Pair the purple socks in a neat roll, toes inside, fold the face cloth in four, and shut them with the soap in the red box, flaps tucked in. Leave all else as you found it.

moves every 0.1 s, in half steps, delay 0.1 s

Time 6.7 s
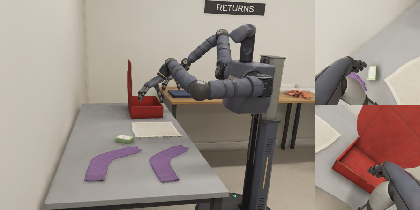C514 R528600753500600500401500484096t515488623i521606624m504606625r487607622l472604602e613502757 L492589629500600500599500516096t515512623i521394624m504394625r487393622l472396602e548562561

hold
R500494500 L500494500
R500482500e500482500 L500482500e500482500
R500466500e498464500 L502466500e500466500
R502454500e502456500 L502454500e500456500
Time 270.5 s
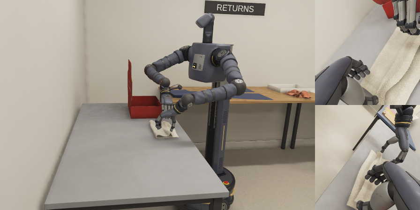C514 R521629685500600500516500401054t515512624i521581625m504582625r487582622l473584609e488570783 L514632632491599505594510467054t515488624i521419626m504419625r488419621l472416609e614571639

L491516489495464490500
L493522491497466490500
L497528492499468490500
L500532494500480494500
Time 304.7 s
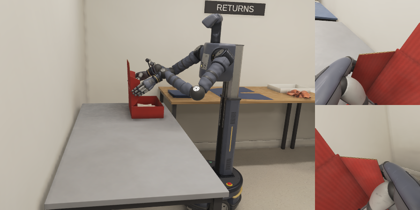C514 R455595793434560455445503584096t515488623i521606624m504606625r487607622l472603603e532585864 L467595719423560523526497596096t515512623i521396625m504394625r487393622l472395602e564589678

R510510451520502498500 L494508549483498491500i501496499
R503510462522506498500i500499500 L491510537479494490500
R500506478516506499500 L494506523485494493500i500496499
R501504490
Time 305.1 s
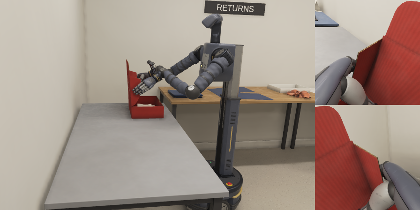C514 R457596784433565464448493585096t515488623i522608623m504606625r487607622l472603603e528587853 L466596728426565514524507597096t515512623i521393624m504394625r487393622l472395602e557589687

Ri499499501
Li500501500
Ri500497501 L498502502
Ri500497501 Li500501500
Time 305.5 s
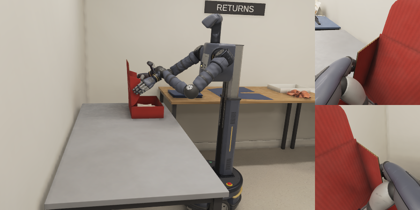C514 R458596783433566466449491585096t515488623i521608623m504606625r487607622l472603603e527587851 L466596729426567511523509597096t515512623i521392623m504394625r487393622l472395602e556589688

hold
Ri500497501
hold
Li501500500
Ri500496501
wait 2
Ri501496501
Ri501494502
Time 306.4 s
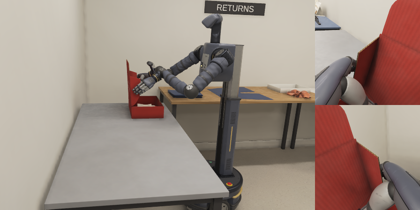C514 R458596783433566467449491585096t515488623i521606623m504606625r487607622l472603603e527587851 L466596729426567511522509597096t515512623i521394624m504394625r487393622l472395602e556589688

Ri500492502
Ri500490503
Ri500489503
Ri500488503 Li500501500
Ri500488503
Ri500487503
hold
Ri500488503 Li501500499
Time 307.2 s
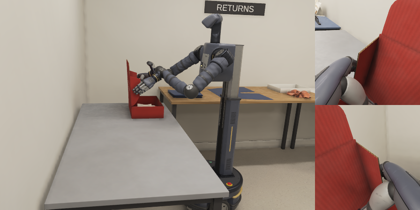C514 R458596784433566467449491586096t515488623i521603625m504606625r487607622l472603603e527587851 L466596729426567511522509597096t515512623i521395624m504394625r487393622l472395602e556589688

L498502502500502500500i501499499
hold
Rt500502501r500499500l500499501 Lt500497501i501500500m500501500r500501500l500501500
R505496512498488498500t500514502i500495502m500491500r500491500l500492504e505490534 L509494485500512500500t500487502i500501501m500509500r500509500l500507504
R513484539496474498500t500516502i500498501m500488500r500488500l500491505e519478585 L525484462502526500500t500489501m500512500r500512500l500510505
R519476561496466498500t500513501m500489500r500489500l500492504e533470614 L536474445504532500500t500488500m500512500r500512500l500511505
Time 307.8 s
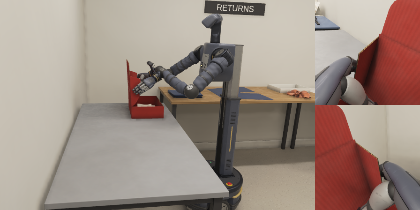C514 R458596785434566465446491584096t515490624i521601626m504604626r487604622l472601604e527586854 L467596728426566513525509596096t515508624i521395624m504396625r487396622l472399604e557589686

R522470566496466500500t500506500i500503499m500489500r500489500l500497501e542460617 L539472441504534500500t500492500i500499500m500511500r500511500l500504502
R513474563496466500500t500504500i500503499m500495500r500496500l500496501 L531474443504536502500t500491501i500510502m500503500r500501500l500499500
R503478558496466498500t500500498i500503499m500495500r500496500l500497501 L520478444506536502500t501474498i500523502m500507499r500503500l500502501
R494480555496466498500t500501498r500498500 L510480445506534500500t502460493i500530501m500510499r500502500
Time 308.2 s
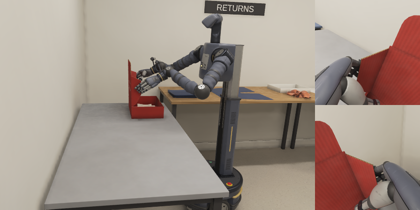C514 R462590797446565447427494568074t515505627i521600626m504589625r487590622l472592608e536577879 L475590716432565534549506587076t515495625i521397625m504410625r487410622l472407608e572584665

R488480551496466498500t500499500i500498501m500497500 L504480448504534500500t500506499i500500499m500502500e557444435
R486480551496466498500t501515500i500488502m500494499 L502482448504534500500t499520501i500495499r500502500
R486480549496466498500t500501500i500495500m501500500 L502482448504534500500
R484482545494466498500i500493499m500502500 L498482452506534502500
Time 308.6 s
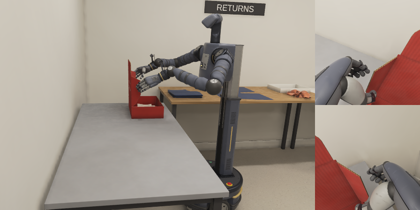C514 R461586808463564433412497547069t515508625i521597627m504586625r487588622l472590609e546565895 L476586705444564553570503571056t515484624i521412626m504414625r487412622l472410609e585572651

R479482540494464498500i500496498 L492482456506534502500
R474484528496466500500t500506499i500502500m500499500 L485484465504534500500
R471486516496468500500t501522497i500497501m500494499 L478486476504534500500
R468490507496468498500t500501500i500498500m500499500 L473490484506532500500
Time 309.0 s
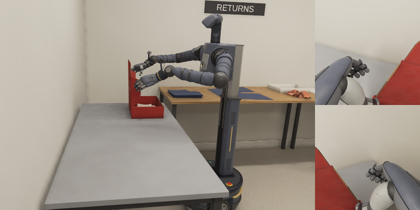C514 R457582816482562423402499522065t515508625i521591626m504587625r487588622l472590609e550555901 L475582697460562568586501550066t515493624i521412626m504413625r487412622l472410609e590562644

R466490501496468498500t500491500i500495499m500502500 L469490490506532500500
R468490497496466498500 L467490491504534502500
R467490495494464500500m500502500 L465488493504536502500
R476490496494472500500 L476492496504528502500
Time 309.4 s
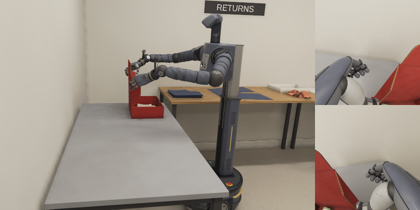C514 R450580817502559419400501498063t515509624i521587625m504586625r487588622l472590609e544556896 L469580694478559578596500528066t515493624i521412626m504413625r487412622l472410609e582561647

R490496497 L490496501502514502500
R500496500500498502500 Le496494500
hold
hold
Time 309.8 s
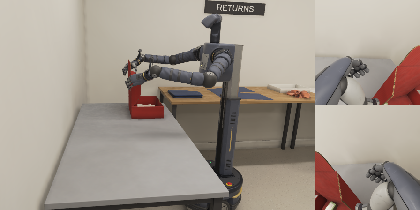C514 R447579817512557419401500485065t515507624i521587625m504587625r487588622l472590609e539559892 L466579693488557581599500515066t515493624i521412626m504413625r487412622l472410609e575563651

hold
hold
R500502500
R500502500 L500502500
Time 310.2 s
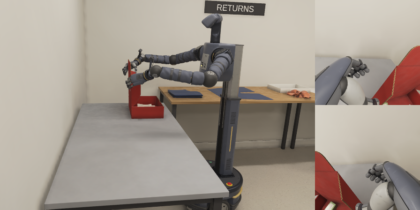C514 R447579817512557419401500485065t515507624i521587625m504587625r487588622l472590609e539559892 L466579693488557581599500515066t515493624i521412626m504413625r487412622l472410609e576562650

hold
hold
hold
R500500476500486500500 L492500523500512500500
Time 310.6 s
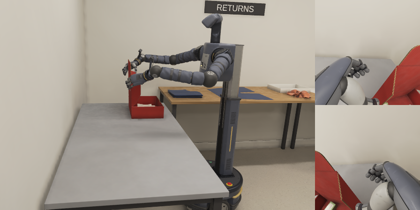C514 R447579817512557419401500485065t515507624i521587625m504587625r487588622l472590609e539559892 L466579693488557581599500515066t515493624i521412626m504413625r487412622l472410609e575563651

R502498450500474500500 L485498543500524500500
R499500440500472500500 L480500550500528500500
R499502444500472500500 L482500548500528500500
R504500448500472500500 L488498549500528500500
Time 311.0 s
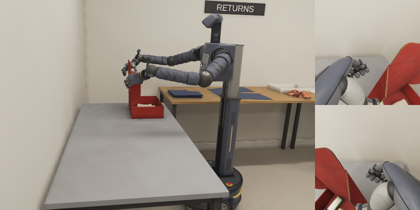C514 R448579808524557422404500471065t515507624i521587625m504587625r487588622l472590609e533562885 L464579701499557582600500501066t515493624i521412626m504413625r487412622l472410609e567564656

R508498447500472500500 L490496551500528500500
R507498439500472500500 L489498561500528500500
R507500435500474500500 L487500565500526500500
R505500457500484500500 L491502541498516500500t501499500
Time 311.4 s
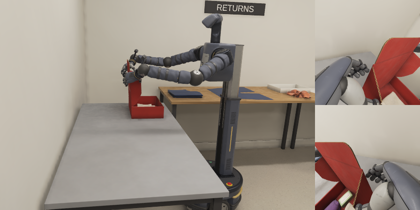C514 R450579796540557429413500451067t515505624i521587625m504587625r487588622l472590609e524563872 L462578713517557580598500479067t514495624i521412626m504413625r487412622l472410609e556563665

Rt500502501 L497500514
Lt501498500
Rt500503501 Lt501497500
R500502498
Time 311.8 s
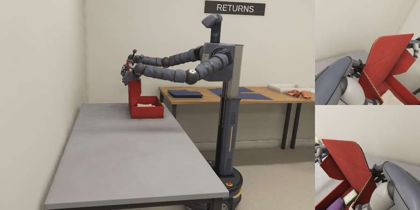C514 R450579791546557432417500444068t514504624i521588625m504587625r487588622l472590609e521563868 L461579718523558578596500472068t514495624i521412626m504413625r487412622l472410609e552562670

Rt501507500i500496500m500498500r500494500l500494500 Lt501494500i500503499m500504500r500504500l500503500
R500500500t502521499i500489500m500494500 Lt501493500i500510499m500505500r500505500l500504500
R502500502t503536494i500481499m500490499 L502500498i500499500m500505500r500505500l500503500
R504500504t504540490i500478497m500490498 L504500498t501494500m500505500r500505500l500499499
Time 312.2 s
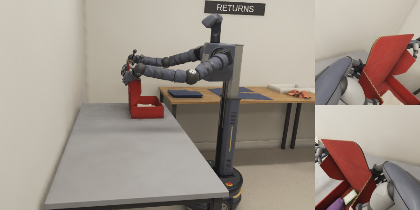C514 R450579791546557432417500444060t514510625i521585625m504585625r487584622l473585609e521563868 L461579718523558578596500472063t514493624i521415625m504416625r487415622l473415610e552563669

R506500503t502522495i500484498m500495499 L506500498t501494500m500505500r500504500l499497498
R508498503t501511497i500481497m500488499r500491500l500492500 L508500499r500503500l499497498
R512500503500500502500t500499501i500486498m500490500r500485500l500485500 L512500501500500502500t501492500i500504500l499492498
R531506506497500516500t500497501i500489498m500493500r500485500l500486500 L532506503499500514500t502476497i500513500m500505499l499493498e539518467
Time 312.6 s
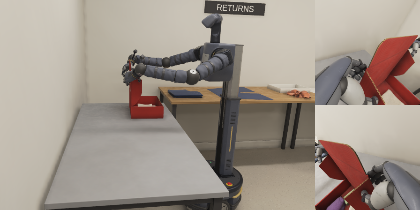C514 R451579792545557432417500445024t515535621i521574625m504574624r487581622l472582609e522563869 L462579717523558578596500472057t514489624i521412626m504421625r487420622l473418611e553563668

R553514508496500528500t500498501i500492499m500498501r500489499l500490500 L553514508496500528500t504462490i500522498m500510498l499495499e568532450
R567522509495500533500t499497501i500496500m500500501 L565520511495500535500t504462488i500522497m500510498
R567528509495500535500 L565524513495500535500t503478493m500512498r500506500l500501500
R561538507495500535500t499499500i499500500m500501500e565522555 L561534513495500535500t501498501i500510498m500509499r500512500l501500500
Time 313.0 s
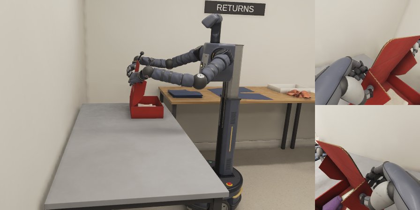C514 R461581793535563430418484445024t515528623i521567625m504567624r487564621l472567609e531568880 L472582718512563577594516472018t515460619i521426625m504429624r487421622l472411609e565569660

R557544505495500535500t500499500 L557542511495502535500t500507504i500506499m500506500r500512500
R553548506495500535500t500499500i500501500 L553552510495502533500t500509504i500502500
R549550508493500535500t501500500 L547558510495500533500t500508502i500499500m500501500l500499500
R545554506493500535500t501492501i500510501m500509501r500512500l500513500 L543560511495500533500t501505501i500496500
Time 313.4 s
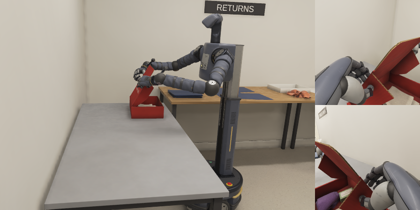C514 R473590795517567428425461446029t514524624i521567625m504568624r487564621l472566609e545573890 L484589720494567574587540471017t515465622i521431624m504434624r488433622l473411609e582577654

R541558507495500535500t501490501i500511501m500511501l500514500 L541560509497502532500t501504501m500499501
R537562505495498535500t501490500r500512500 L537562507497502534500t501503501i500497501
R532564503493498535500t502493500r500506500l500505500 L533566507495500535500t501503501e553558536
R528564504493500535500m500501500 L527568506495500535500
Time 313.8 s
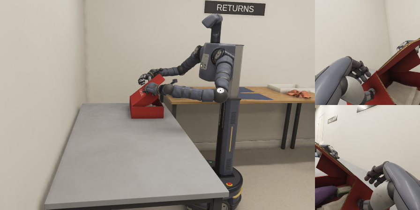C514 R481602797500566425439441448048t514514625i521578626m504578625r487576621l472579609e559584891 L493601721477566572574560469027t514472624i521427625m504433625r488434622l473411609e596589657

R523560506495502533500 L523562506494500531500t501502500i500499500
R512540505498502520500t502500500 L512540505497500518500l500498499
R504516502t502502500
L498506502
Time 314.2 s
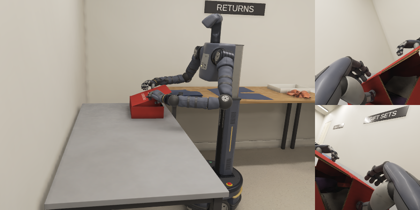C514 R486613798485562423453427451053t515511624i521578626m504578625r487578621l472581609e571597884 L497613722463562569559573467031t514475624i521426625m504432625r488434622l473411609e605599666

Rt501503500
Rt501504500 L500498498t501500500l499498499
R500500502 L506476473496498498500t501500500l500499500
R498500506t501504500 L510450453490498497500t500501500i500499500m500499500r500499500
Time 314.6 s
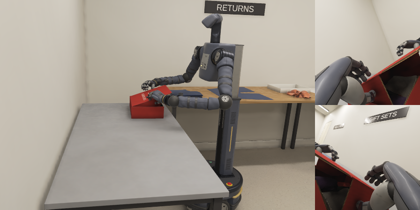C514 R486613798485562423453427450052t515512624i521578626m504578625r487578621l472581609e571597884 L497613722463562569559573466031t514475624i521426625m504432625r488434622l473413610e605600666

L513438469481498492500t500502500i500498500m500498500r500497500l500497499
Rt500502500i500499499 L516434499473500488500t500510500i500491500m500487500r500487500l501495498e489402421
L517432515469502487500t500519500i500483500m500482500r500480500l499486494e478390426
L518434523467504487500t501525500i500477500m500476500r500473500
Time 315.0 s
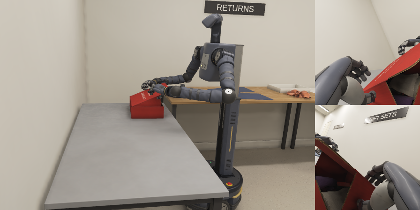C514 R485613799485562423453427450049t516515624i521579626m504579625r487578621l472581609e571597885 L500601716466573559563565457038t514479624i521423625m504428626r488429622l473412609e605584652

R500500500 L517440539467502487500t501524500i500480499m500475500r500474500l499490496
L517452555469500487500t501519499m500480500r500481499l499493497
Rt499501500 L514468577471500486500i500493499r500489499
Ri500498500 L512480597471500486500
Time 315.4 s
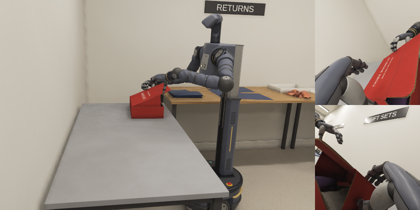C514 R485613799485562423453427450048t515516624i521579625m504579625r487578621l472581609e571597885 L505588723475589539568545442095t515508624i521398625m504398626r488398622l472398604e597567645

L508484604471500488500
L506484602473496492500
L502488594486488499500
L497492587499482508500
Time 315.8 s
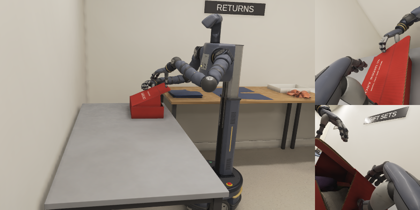C514 R485613799485562423453427450048t515516624i521579625m504579625r487578621l472581609e571597885 L507585744483597518571525435096t515512623i522394624m504394626r487393621l472397603e573571655

L492494579505478516500
Rt500499500 L490494571509476517500
L494496545507484511500
hold
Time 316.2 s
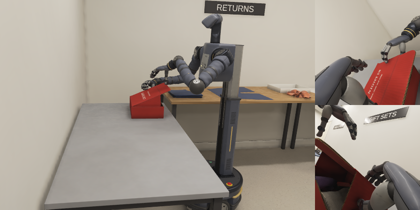C514 R485613799485562423453427450048t515516624i521579625m504579625r487578621l472581609e571597885 L505583762471594517578533447096t515512623i522394624m504394626r487393621l472397603e560579670

hold
hold
Ri500498501
hold
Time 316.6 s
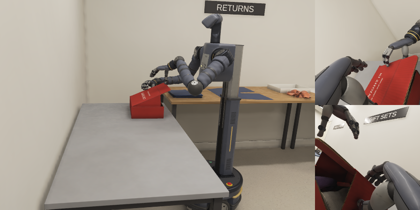C514 R485613799485562423453427450048t515515624i521578625m504579625r487578621l472581609e571597885 L505583764469593517579535450096t515512623i522394624m504394626r488393621l472397603e559580672

hold
L500498500
Ri500498499
hold
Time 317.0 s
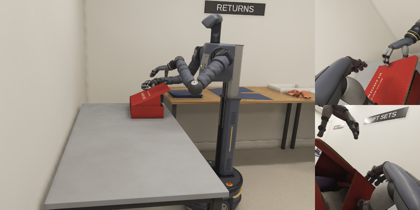C514 R485613799485562423453427451049t515515624i521579626m504579625r487578621l472581609e571597885 L505583764469594517579535450096t515512623i522394624m504394626r488393621l472397603e559580672

Ri500498499
hold
hold
hold
hold
hold
hold
hold
hold
Ri499498500
hold
hold
hold
hold
Ri500498500
hold
Ri501498500
hold
hold
hold
hold
hold
hold
hold
Ri499497500
hold
hold
Ri500498500
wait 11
Ri500498499
hold
hold
hold
Ri500498500
hold
hold
hold
hold
hold
Ri500498501
hold
hold
hold
